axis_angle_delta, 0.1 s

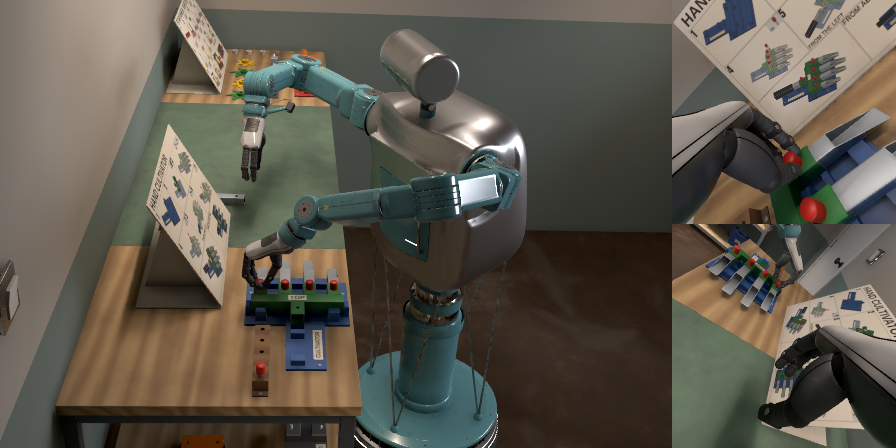R 406 -309 144, 0 0 -100, 71 71 0, 49, tips 15 15 125, 24 79 126, 6 79 126. L 586 48 67, 3 -4 -100, -85 52 -5, 4, tips 15 -35 124, 26 -58 127, 4 -50 122. Base. Camera 1358 1408 1137, -50 -70 -50, -83 56 5

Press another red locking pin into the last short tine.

right position: 0.3 -4.0 -0.9; rotation: 0.00 0.00 1.00 2.0; gripper: 5.1; thumb: 0.0 -0.1 0.0; index: 0.0 0.1 0.0; middle: 0.0 0.1 0.0
left position: 0.2 -0.1 0.0; rotation: 0.41 -0.91 0.09 0.2; gripper: 0.8; thumb: -0.1 0.2 0.0; index: -0.2 -0.1 -0.1; middle: -0.1 -0.7 0.2
base: 0.0 0.0 0.0
